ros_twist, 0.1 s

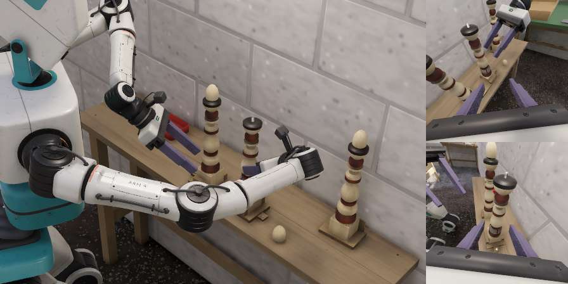R 595 -151 192, -3 80 -60, 100 4 0, 71. L 433 -79 211, 64 -33 -70, -46 -89 0, 72. Base. Camera -67 -1340 1256, 33 74 -59, 92 -39 2

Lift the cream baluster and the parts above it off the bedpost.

right_twist: {linear: {x: -0.002, y: 0.058, z: -0.041}, angular: {x: 0.00, y: 0.00, z: 0.00}}
right_gripper: {position: 0.071}
left_twist: {linear: {x: 0.000, y: 0.000, z: 0.000}, angular: {x: 0.00, y: 0.00, z: 0.00}}
left_gripper: {position: 0.072}
cmd_vel: {linear: {x: 0.000, y: 0.000}, angular: {z: 0.00}}
